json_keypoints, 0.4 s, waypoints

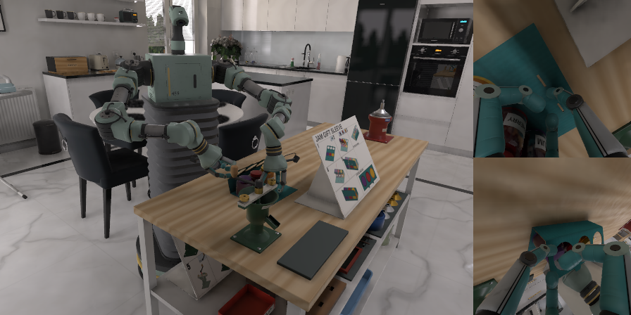R 528 37 77, 6 66 -75, -11 75 65, 10, tips 0 1 146, 16 10 108, -17 10 108. L 622 202 16, 17 7 -98, 91 37 19, 11, tips 0 -2 146, 16 -10 108, -16 -10 109. Base. Camera 1528 -417 566, -84 41 -36, 43 90 3
{"right": {"points": [520.9, -41.9, 166.8, 529.4, 25.4, 66.7, 526.0, 48.2, 86.3], "thumb": [0.0, 1.2, 145.7], "index": [16.3, 9.7, 108.0], "middle": [-16.7, 9.6, 108.5]}, "left": {"points": [601.1, 194.0, 134.0, 636.0, 208.1, 19.0, 608.0, 196.6, 13.2], "thumb": [0.0, -2.3, 145.7], "index": [16.3, -9.8, 108.1], "middle": [-16.5, -9.5, 108.5]}, "base": [0.0, 0.0, 0.000]}

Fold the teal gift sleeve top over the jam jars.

{"right": {"points": [555.1, -25.1, 186.8, 565.3, 41.7, 86.6, 562.4, 64.6, 106.0], "thumb": [0.0, -1.0, 146.7], "index": [16.1, 9.9, 108.4], "middle": [-16.5, 9.8, 108.5]}, "left": {"points": [599.3, 193.1, 123.8, 633.3, 207.1, 8.5, 604.4, 195.3, 2.9], "thumb": [0.0, 3.7, 148.8], "index": [15.7, -9.0, 108.4], "middle": [-15.9, -9.8, 108.9]}, "base": [0.1, 0.3, 0.000]}
